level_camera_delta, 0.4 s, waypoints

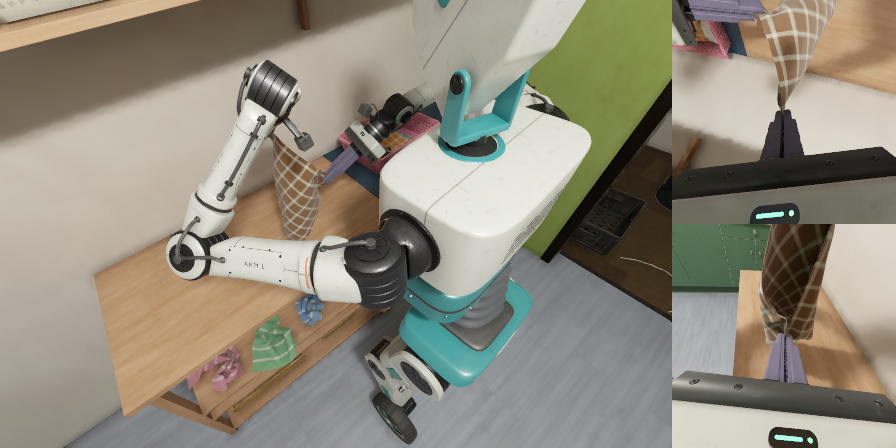R -75 545 654, -77 55 -32, -38 0 92, 2. L -192 363 621, -31 65 69, -65 39 -66, 2. Base. Camera 773, -7 75 66, 100 9 0

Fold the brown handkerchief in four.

R517483503505499487498 L494506476489475483498 B500500500
